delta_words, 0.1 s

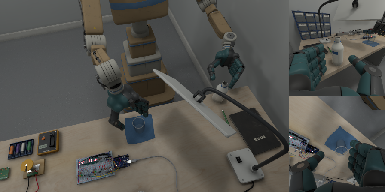R -101 749 386, 18 97 -17, 67 1 74, 84, tips 0 -56 180, 43 53 184, 14 53 184, -14 53 184, -43 53 184. L 378 793 625, -29 14 -95, -96 -1 29, 79, tips 0 54 181, 43 -51 184, 14 -51 184, -14 -51 184, -43 -51 184. Camera 875, -4 83 55, 100 5 0

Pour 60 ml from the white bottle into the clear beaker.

R left 43 up 20 away 3 tipaway 0 open 1t500499500i500500500m500501500r500500500l500500500 L left 8 down 4 near 25 tipaway 0 open 1t500501500i500500500m500500500r500500500l500500500
